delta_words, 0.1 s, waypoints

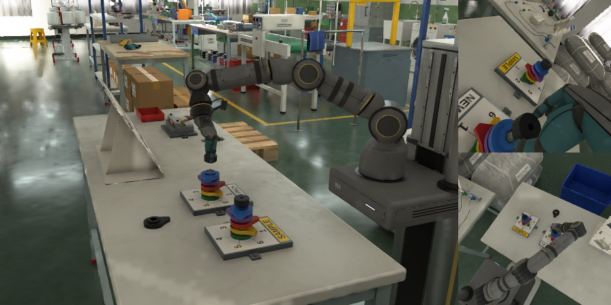R -52 444 1254, 0 100 1, 24 1 -97, 19, tips 13 17 104, 12 58 105, 5 38 53. Base. Camera 585, 0 32 95, 100 0 0

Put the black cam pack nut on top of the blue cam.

R left 1 down 10 tipaway 0 close 14t500508498i501492498m500500500 B500501500
